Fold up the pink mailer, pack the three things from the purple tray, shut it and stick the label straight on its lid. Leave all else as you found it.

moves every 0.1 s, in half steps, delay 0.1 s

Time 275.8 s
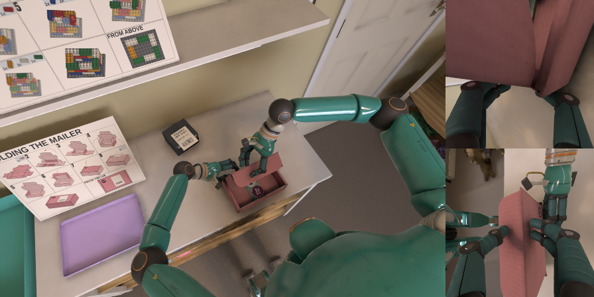C561 R526684331465587466457518589034t500473646i512524647m488525647e620631350 L512720341572564525447575461029t500524645i512477646m488477646e456669254

R514528473527500514500t500497500i500502500m500503500
R512532477525500513500
R509534482521500511500t500497499i500503500m500503500
R507536486518500509500i500502500
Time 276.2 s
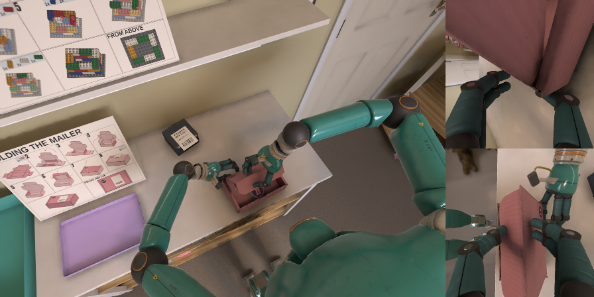C561 R529689326456588484457494590040t500470646i512526647m488528647e627630350 L512719341572564525447575461029t500524645i512477646m488477646e456669254

R506536492518500509500i500502500m500502500
R504536497516500508500
R501530498512500506500t500499500i500499500e500514500
R499518502t500504499i500496499m500496499e498504499
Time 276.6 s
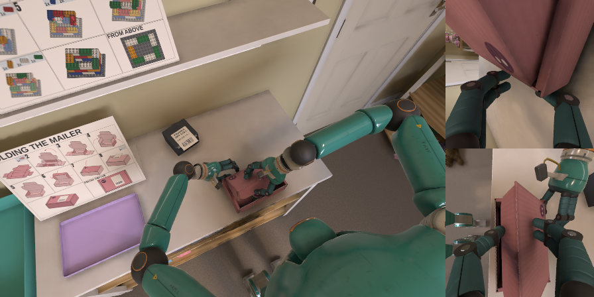C561 R530697323449586496457478588046t500467645i512528647m488531647e629635350 L512719341572564525447575461029t500524645i512477646m488477646e456669254

Rt500507499i500495499m500494499e498502499
hold
hold
hold
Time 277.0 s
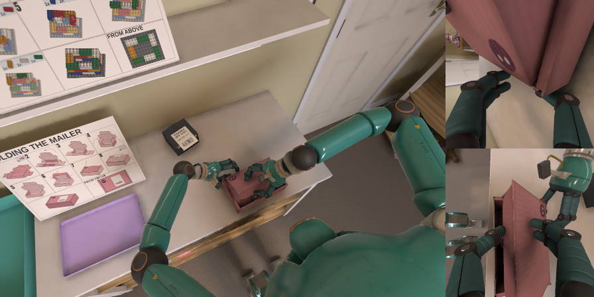C561 R530698323448585498457476587041t500469645i512524646m488530646e629635350 L512719341572564525447575461029t500524645i512477646m488477646e456669254

hold
R504514497508502502500
R506522492519502507500
R508526488524502510500t500502500m500496500
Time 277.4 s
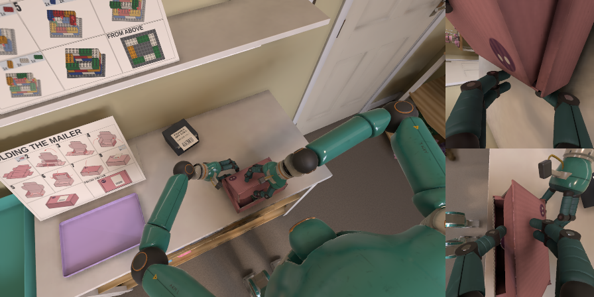C561 R531700322446584504458469585040t500470645i512524646m488530646e629637350 L511719341572564525447575461029t500524645i512477646m488477646e456669254

R508528488526500511500t500501500i500501500
R506528488525500513500m500497500
R506526488523502512500t500501500
R504518493514502507500t500501500
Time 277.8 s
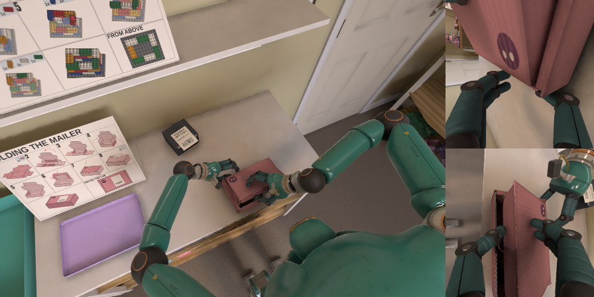C561 R533705319438576519461450577043t500469645i512525646m488533647e629647349 L512719342572564525447575461029t500524645i512477646m488477646e456669254

Rm500493499
Rt500502499i500499500m500492498
hold
Rt500503500i500498500m500492499
Rt500505500i500497500m500491499
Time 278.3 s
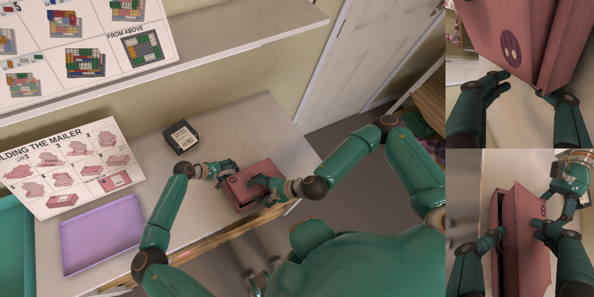C561 R533706318437575521462448576043t500469645i512525646m488532647e629649348 L511719342572564525447575461029t500524645i512477646m488477646e456669254

Rt500503500i500498500m500494499
R503502504490500493500t500501500i500500499m500498500
R505500503478500486500t500499500i500502500m500501500
R505498503472502484500t500497500i500503500m500502500e501458507
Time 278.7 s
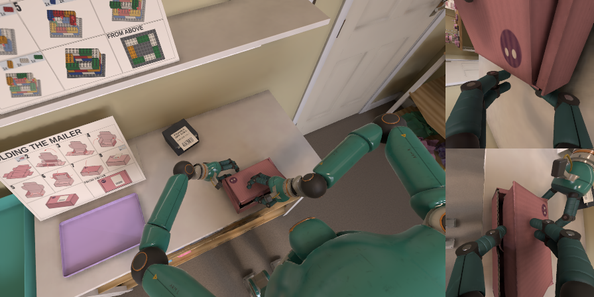C561 R533706318441579514460455580044t500468646i512525646m488534647e629646349 L511719341572564525447575461029t500524645i512477646m488477646e456669254

R505498503471502483500t500496499i500505500m500502499
R505500503471500483500m500501499
R505500503470500485500i500503500
R505500503470502485500m500498500
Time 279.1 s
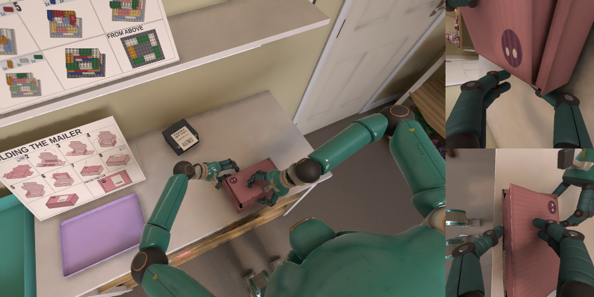C561 R534705318449586499457475587052t500465645i512529646m488539646e629640350 L511719342572564525447575461029t500524645i512477646m488477646e456669254

R506502501469500482500m500496500
R506502501468500484500
R506502501468500484500m500495500
R506508501470500485500m500495500
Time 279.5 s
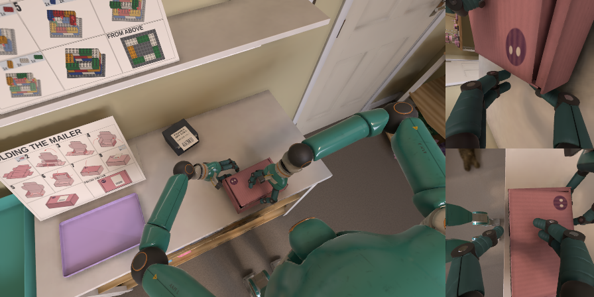C561 R535705318458588479456501590053t500464645i512530646m488539646e629637350 L511719342572564525447575461029t500524645i512477646m488477646e456669254

R507514499471500485500m500495500
R507516499482500491500e494510499
R504516500
hold
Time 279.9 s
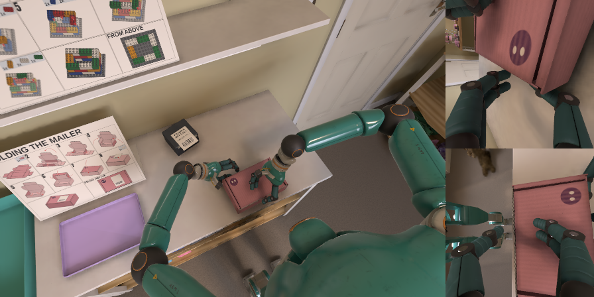C561 R537706318465587465457518588051t500464645i512530646m488535646e629639350 L512719342572565525447575461029t500524645i512477646m488477646e456669254

R504510500499500497500
Rm500500501
hold
Rm500501502
Rm500502502
R503504499t500503501i500497501m500496502 L497492501t500497500i500503500m500503500
R503482499t500511501i500490501m500488501 L485458503t500496499i500504499m500504499
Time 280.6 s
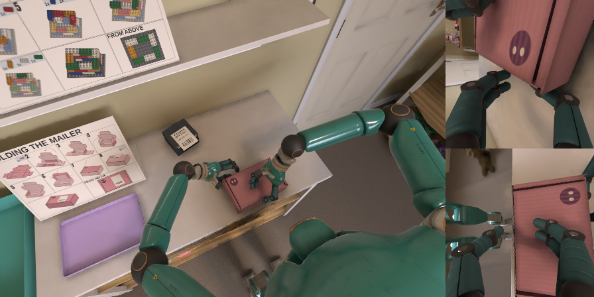C561 R537706318464587466457517588050t500464645i512530646m488534646e629638350 L511719341572564525447575461029t500524645i512477646m488477646e456669254

R504460502500498500500t500511501i500489501m500488500 L470422505t500498500i500502500m500502500
R498462517509482509500t500512500i500488500m500486499 L462412499505492498500t500495499i500504499m500504499
R499482533519464516500t500512500i500494500m500493499 L457420492512482495500t500501501i500499501m500499501
R498492539523458521500t500506500i500494500m500494500 L446442495520470492500t500496499i500503499m500503499e463482427
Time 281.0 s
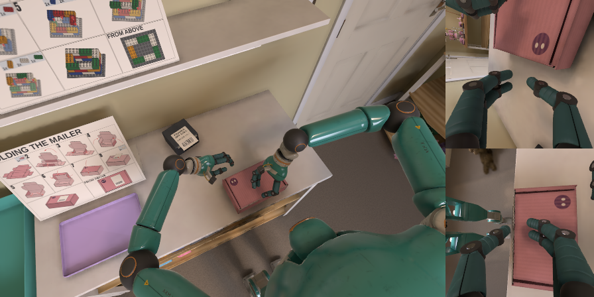C561 R537700320464587466448512585025t500477646i512518647m488521647e630636350 L505704342571563531449577461021t500519645i512481646m488481646e451663252

R497492541525458522500t500506500i500497500m500495500 L436458503526458489500t500502501i500499501m500499501
R500494540525456522500t500503499i500496499m500497499 L432468506529454488500
R501492538525456522500t500508497i500493498m500493498 L432472506528454489500
R502492539525458522500t500501500i500499500m500498500 L433478508528454489500
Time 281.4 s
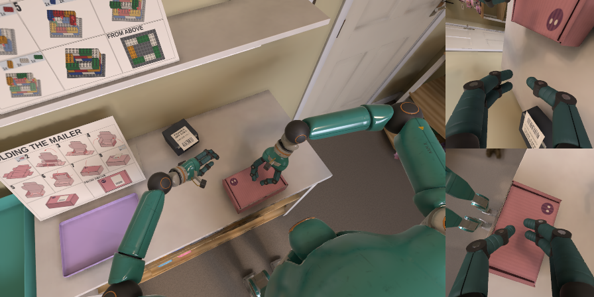C561 R537698330460587471421484559011t500486645i512512646m488515646e634637350 L489693343559547566470588464023t500521645i512480647m488480647e444662231

R502494539525456522500i500502501 L434488511530454489500
R503496538525456522500i500503501e517504497 L432506515530454489500
R502494537524456523500e517502497 L432518519530454489500
R503494538526456524500 L433522522529452488500
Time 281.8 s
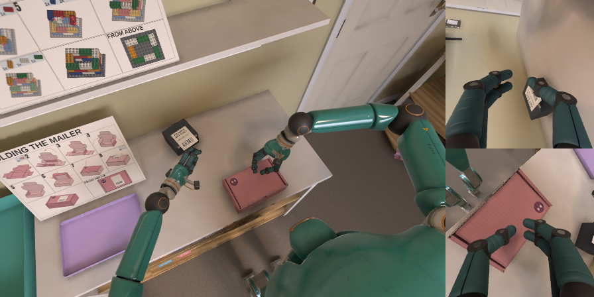C561 R538697338456585473412464530011t500485645i512513647m488514647e636638349 L475692347537528588486596476024t500521646i512480647m488480647e445666222

R505496538527458523500 L438522520525456490500
R505494538525458522500 L462510512518472496500
R506496537525456522500 L485506503
R505496538525456522500
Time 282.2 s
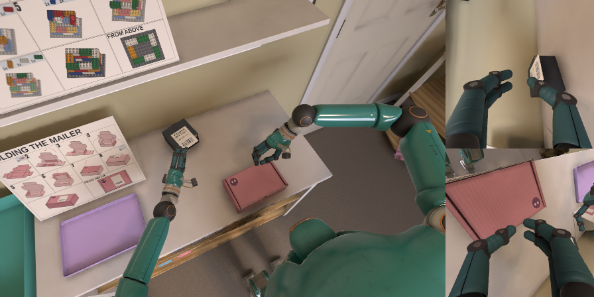C561 R539696347449582473417445488012t500485645i512514647m488514647e641641349 L465695351514512598496599489024t500521646i512480647m488480647e446669222

R506496537523460521500
R504498522516474513500
hold
hold
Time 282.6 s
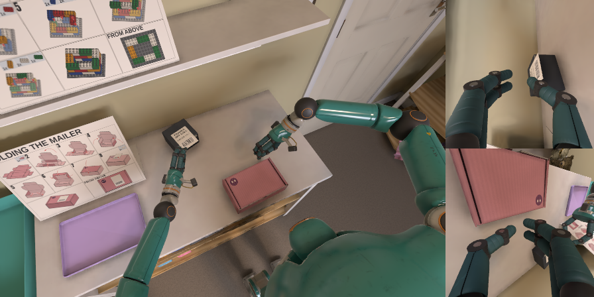C561 R540695352447580473428440466012t500485645i512514647m488514647e642643348 L464695351514512598496599489024t500521646i512480647m488480647e446669221

hold
hold
L499528515504494497500e525548508
L496556529508488497500e545578521
L496566534509486496500
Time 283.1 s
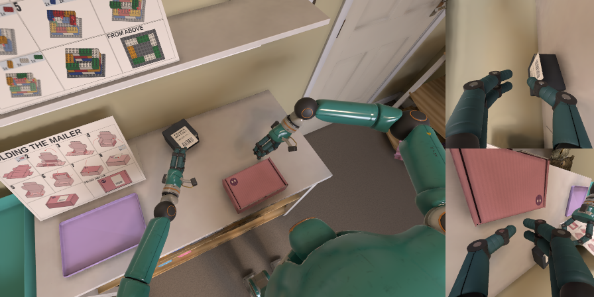C561 R540695352447580473428440465012t500485645i512514647m488514647e642643348 L464697352513510599497599490024t500521646i512480647m488480647e448673222

L494554538508488497500
R500500500 L500540540
L502518544
L501506543500498500500
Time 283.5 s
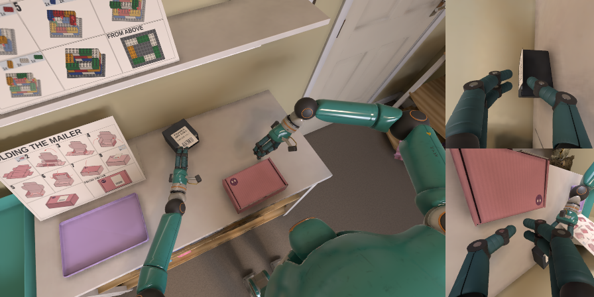C561 R540695352447580473427440466012t500485645i512514647m488514647e642643348 L464709360505505600499600495024t500521646i512480647m488480647e455682231

L500504536
L499504520
L499500506
hold
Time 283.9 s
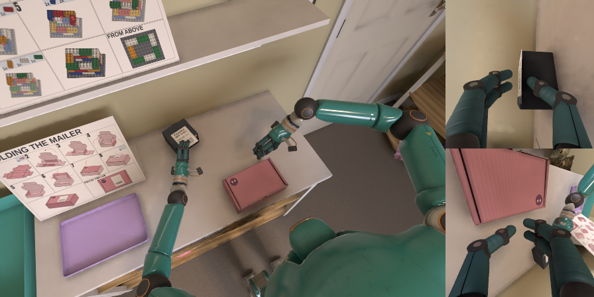C561 R540695352447580473427440466012t500485645i512514647m488514647e642643348 L464710368505505600499600495024t500521646i512480647m488480647e457682239

L500500500
hold
Lt500496500i500505500m500505500
Lt500495500i500506500m500506500
Lt500495500i500506500m500506500
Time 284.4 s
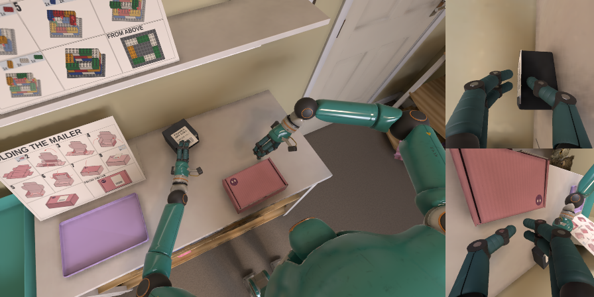C561 R540695352447580473427440466012t500485645i512514647m488514647e642643348 L464710368504505600499600495020t500519646i512482647m488482647e457682239

Lt500495500i500506500m500506500
Lt500495500i500506500m500506500
Lt500495500i500506500m500506500
Lt500495500i500506500m500506500
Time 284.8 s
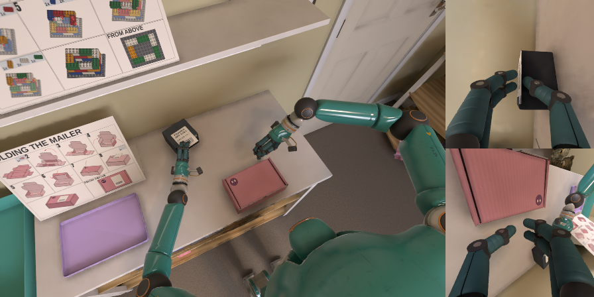C561 R540695352447580473427440466012t500485645i512514647m488514647e642643348 L464710368504505600499600495005t500512646i512490647m488490647e457682239

Lt500495500i500506500m500506500
Lt500495500
Lt500497498i500503498m500504498
Lt500492495i500508495m500508495
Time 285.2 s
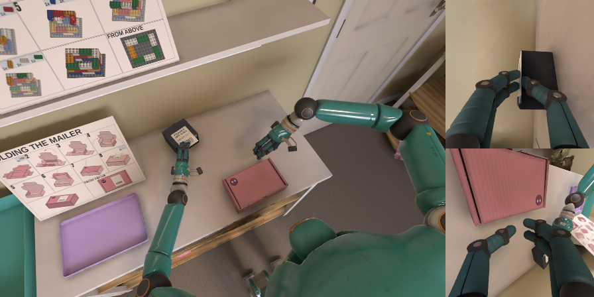C561 R540695352447580473427440466012t500485645i512514647m488514647e642643348 L464710368504505600499600495000t500509646i512493648m488493648e457682239

Lt500486492i500512493m500512493
Lt500485492m500512494
hold
Li500511495
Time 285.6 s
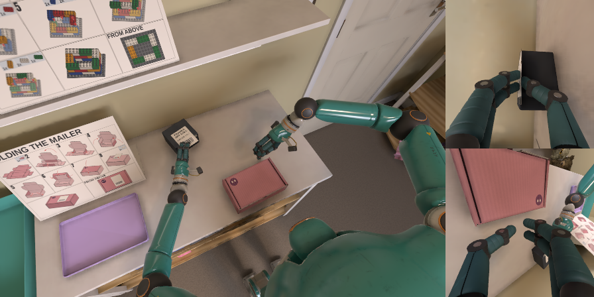C561 R540695352447580473427440466012t500485645i512514647m488514647e642643348 L464710368504505600499600495000t500508645i512495646m488494646e457682239

Le507512495
Le512518490
L505492489
L512478477
